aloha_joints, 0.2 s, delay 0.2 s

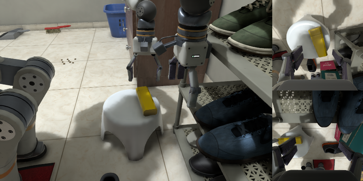R joints 146 -6 32 61 -42 -50 43, 570 -37 349, 0 0 -100, 0 -100 0, 120. L joints 125 38 62 87 95 49 -55, 496 168 277, -5 -21 -98, 98 -19 -1, 90. Torso joints 91. Camera 408 -433 636, 8 82 -57, 99 -10 -1
[2.184, 0.655, 1.089, 1.513, 1.666, 0.852, -0.965, 0.75, 2.541, -0.112, 0.564, 1.069, -0.731, -0.864, 0.752, 1.00, 0.091]

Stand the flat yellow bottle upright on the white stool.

[2.133, 0.651, 1.077, 1.507, 1.609, 0.730, -0.686, 0.75, 2.541, -0.112, 0.564, 1.068, -0.731, -0.865, 0.752, 1.00, 0.091]
